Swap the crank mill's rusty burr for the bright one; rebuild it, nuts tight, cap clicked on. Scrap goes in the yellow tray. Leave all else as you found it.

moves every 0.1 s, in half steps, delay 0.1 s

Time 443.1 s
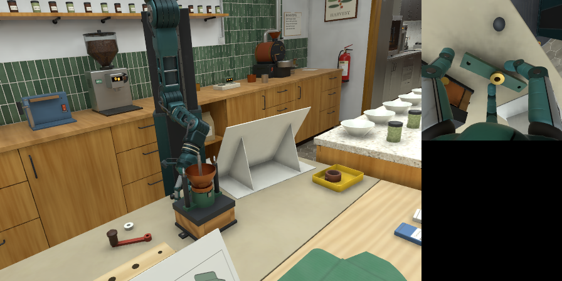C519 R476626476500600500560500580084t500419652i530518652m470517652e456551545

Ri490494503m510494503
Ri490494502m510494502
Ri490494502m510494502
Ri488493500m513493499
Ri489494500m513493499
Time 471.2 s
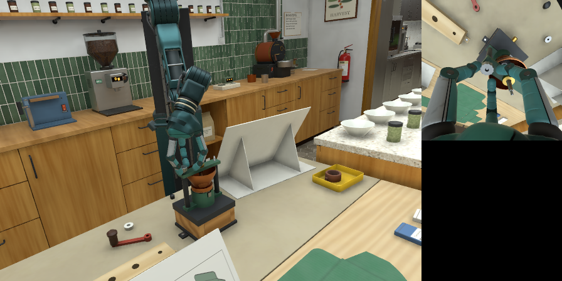C519 R478578431500600499566501575030t500471654i517510651m482511652e471544504

R473500487t500509497
R481502468t500501500
R490502457t500498501
R496502454t500497501m509495498
R506502463m511494497
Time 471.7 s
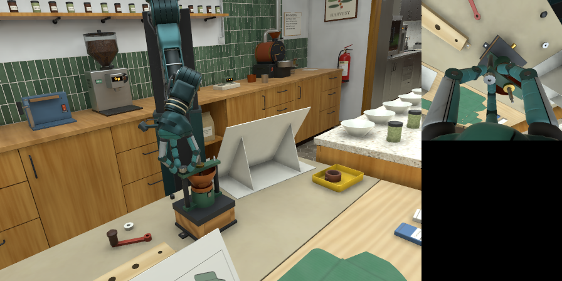C519 R475578427500600500566500575031t500479652i518510652m474515654e470542499

R522500480m509495497
R536498496m502499499
R545498508m498501500
R548500517i493496497
R539502524i489493496m498501501
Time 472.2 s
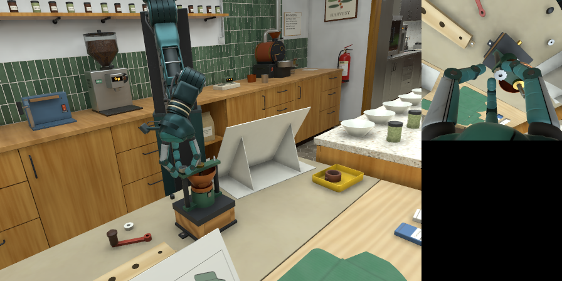C519 R480578425499600500566500575032t500478652i526515654m482510652e473541497

R515502529i488493495
R491500533i495497498
R473500533i501500501
R459502532
R454502527t500508498
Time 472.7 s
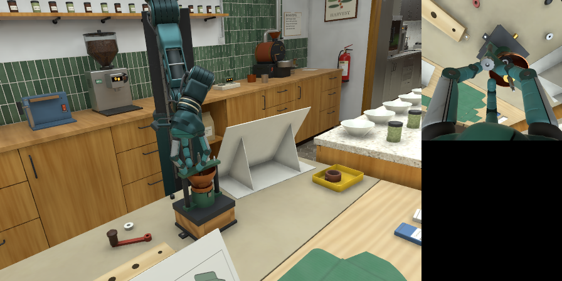C519 R481578429500600498566501575031t500469655i517510651m481511652e472544503

R463500512t500512497
R473500489t500509497i501501500
R481502468t500501499
R490502455t500498500
R495502452t500497501m508495497
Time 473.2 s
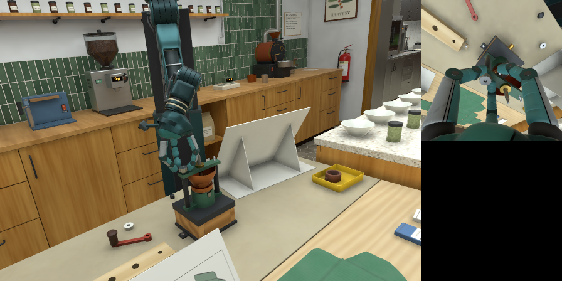C519 R475578429500600500566500575031t500480651i518511652m473515655e470543501

R506502463m510494496
R522500480m509495496
R536498496m502499499
R545498510m499501501
R548500517i493496498
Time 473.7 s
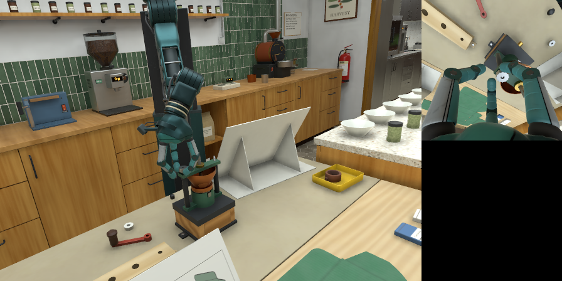C519 R478578424499600501567500575032t500478652i527516654m483510651e473541497

R539502524i489493496m498501501
R515502529i489493496
R491500533i495497498
R473500533i501500501
R459502532
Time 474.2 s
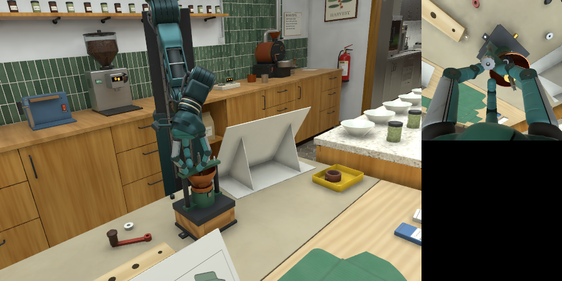C519 R482578429500600498566501575030t500471654i516509651m481511652e473543502

R454502527t500508497
R461502512t500511497
R473500487t500509497i501501500
R481502468t500502500
R490502457t500498501
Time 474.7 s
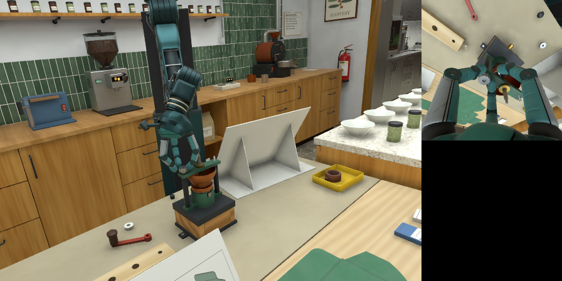C519 R475578430500600500566500575030t500481651i519511652m474515654e470544502

R498502454m508495498
R508502463m510494497
R522500478m509495497
R536498496m502499499
R545498508i496498499m499501501
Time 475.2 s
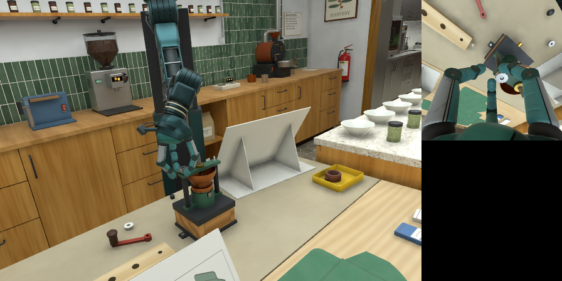C519 R476578423499600501567500575030t500478652i525515654m484510651e472541496

R546500518i492496498
R534502523i488493497m498501501
R511502525i489493496
R484500524i495497498
R469498515i501501500
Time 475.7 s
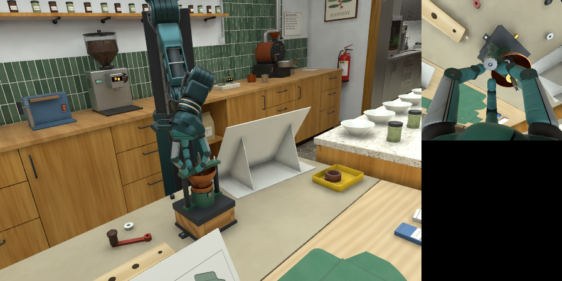C519 R483578428500600499566501575026t500475653i516509651m481511652e473542501

R466500503
R478502496t500505498i503502501
R491500495
hold
Rt500499500
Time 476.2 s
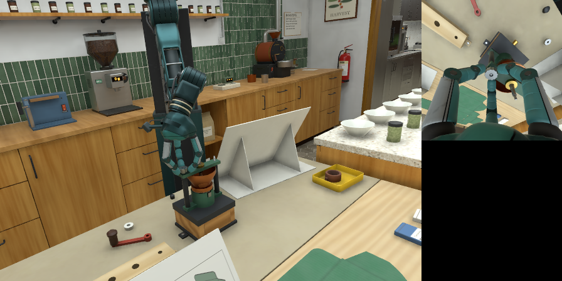C519 R478578428500600500567500575027t500478652i519511652m481511652e472543500

hold
hold
R499498490
R504498480
R516500480
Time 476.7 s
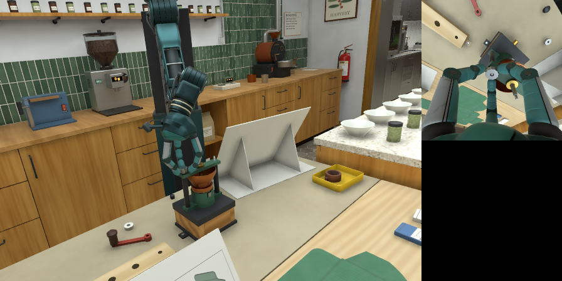C519 R478578426500600500567500575030t500477652i522513653m481511652e472542499

R527500491
R529502507i494496498
R518502522i492495498
R503500532i492496498
R487500535i498499500
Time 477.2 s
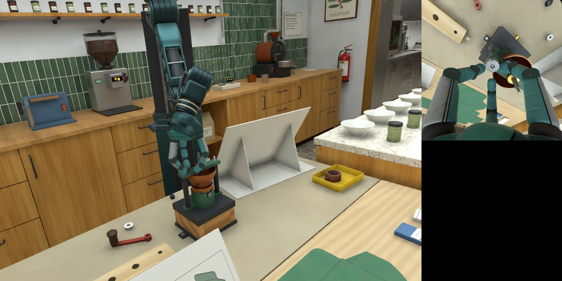C519 R483578428500600499566501575030t500474653i518511652m481511652e473542501

R471502533t500504499i501500500
R461504530t500509498
R461502516t500513497
R468500497t500512497
R478500476t500505498
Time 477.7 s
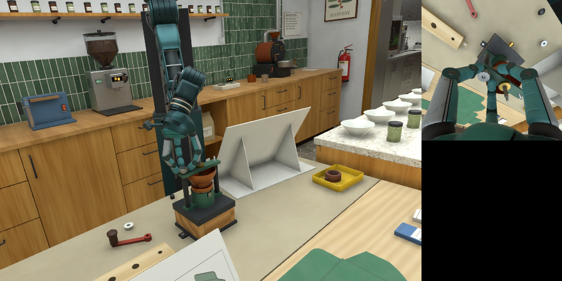C519 R475578432500600500566500575028t500480652i519511652m478513653e470544504

R484502461t500498500
R493502452t500496501m506497498
R500502458m509495497
R515500472m510494497
R531498487
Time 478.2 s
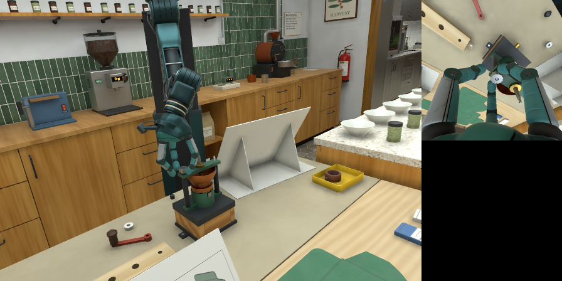C519 R475578423500600501567500575028t500478652i520512652m481511652e471541497

R541498504m501500500
R546500514m498501501
R542502522i491495498
R527502525i489494497
R503502532i492495497
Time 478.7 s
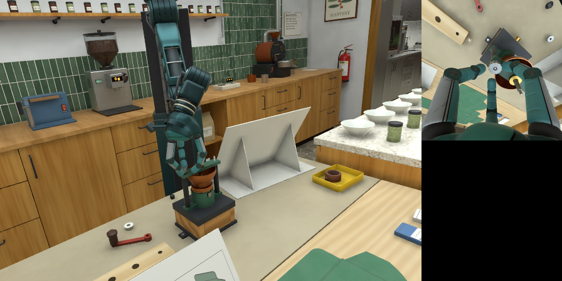C519 R482578427499600500566501575029t500478652i521512653m481511652e474542499

R481500534i499499499
R465500534i502501501
R457504532t500507498
R462502518t500511497
R470500497t500510497
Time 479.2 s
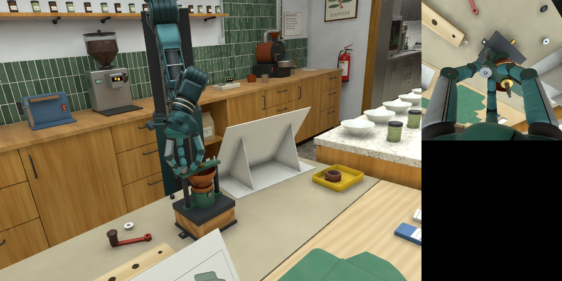C519 R477578432500600500566500575030t500474654i519511652m481511653e470544504

R477500474t500504499
R484502461t500499500m502499499
R493500452m505497498
R502502456m509495497
R515502470m510494497
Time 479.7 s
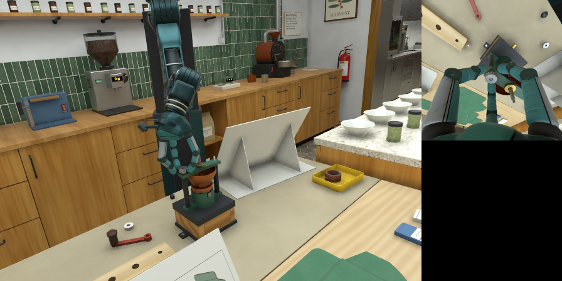C519 R474578426500600500566500575031t500478652i519511653m475514654e470542498

R529498487
R539498504m501500500
R546500514i496498498m498501500
R545502524i492495497m498501501
R531500527i490494496
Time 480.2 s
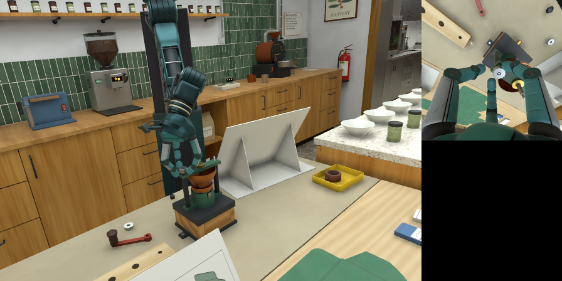C519 R480578425500600500566500575032t500478652i526515655m482511652e474541498

R505500532i491495497
R481500534i499499500
R465502532i502501501
R453504531
R448504525t500509498
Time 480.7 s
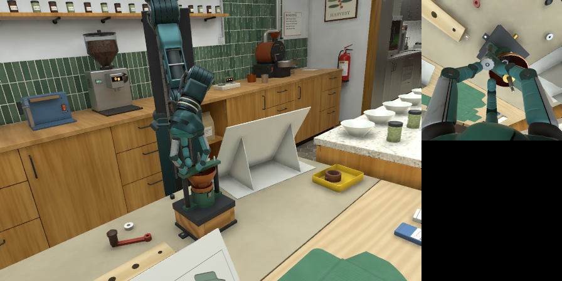C519 R480578429500600499566501575032t500470654i518511652m481511653e471544504

R460498504t500511497
R476498478t500505499
R488502463t500499500m504498498
R502502458m507496497
R510500463m509495496
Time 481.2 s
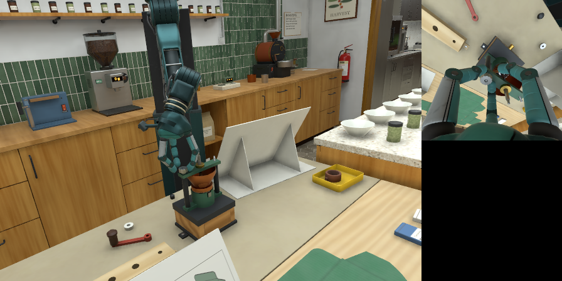C519 R475578429500600500566500575032t500479652i519511652m473515655e470543501

R513500489m510494496
R515498513m508496497
R514498517
R509498511
Rm503498499
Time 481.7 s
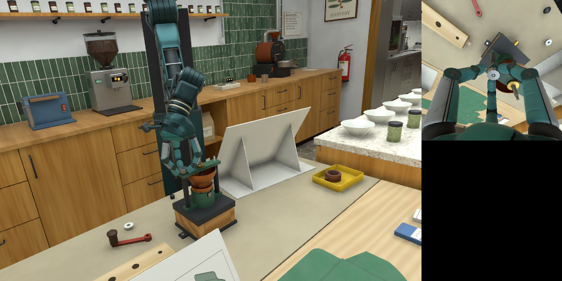C519 R477578428500600500567500575027t500478652i520512653m483510651e472543500

Rm502499500
R496502498500500498500m501500500
Rm500500501
Rt500504500i496497500m498501501
Rm498501501
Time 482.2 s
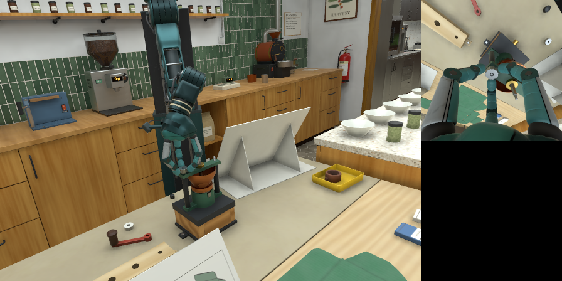C519 R478578428500600500567500575026t500478652i519511653m482510652e471543501

R500500500t500504500i496497500
Rt500499500i495497500
Rt500506497i493496496m507496497
Rt500515493i481489489m519489490
Rt500520490i477487484m523487486
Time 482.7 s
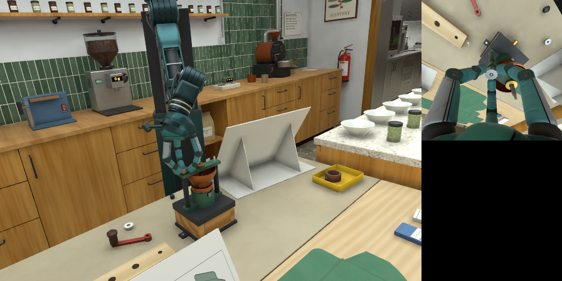C519 R477578428500600500567500575020t500481652i515509652m484510652e471543501

hold
R502498500500504500500t500518491m521488487
R502498500500512500500
R502498500500522500500
R502498500500532500500t500519490i477486484m522487486
R500498500500538500500t500521488i474484481m525486483
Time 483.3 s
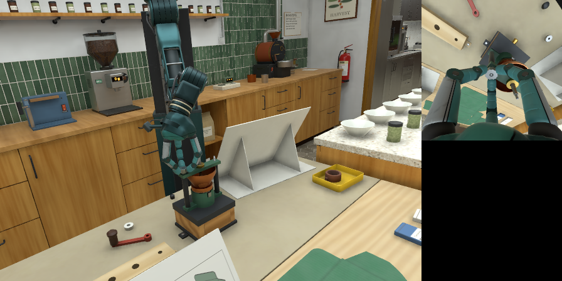C519 R477578428500600500574500567020t500481652i515509652m484509651e472542499

R500498500500540500500t500524487i471483479m527484481
R500498500500538500500t500525486i470482477m528483480
R500498498500534500500
R500498498500526500500
R500498498500518500500
